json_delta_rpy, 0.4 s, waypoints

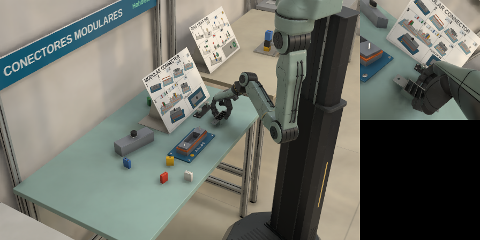R 69 -403 36, 0 0 -100, 36 -93 0, 35, tips 20 29 148, 31 84 150, 8 84 149, -13 49 74. Base. Camera 1388 1144 1335, -47 -69 -55, -82 57 -1

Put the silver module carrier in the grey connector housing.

{"arm": {"position": {"x": 27.1, "y": 9.8, "z": 72.2}, "rotation": {"roll": -6.3, "pitch": -1.7, "yaw": 0.3}, "grip": 0.18, "thumb": {"thumb_x": 2.0, "thumb_y": 21.0, "thumb_z": -6.0}, "index": {"index_x": -1.1, "index_y": -10.6, "index_z": -2.7}, "middle": {"middle_x": -0.2, "middle_y": -9.4, "middle_z": -2.9}, "ring": {"ring_x": 0.0, "ring_y": 1.4, "ring_z": -4.5}}, "base": {"forward": -0.2, "left": 0.0, "turn_left": 0.0}}
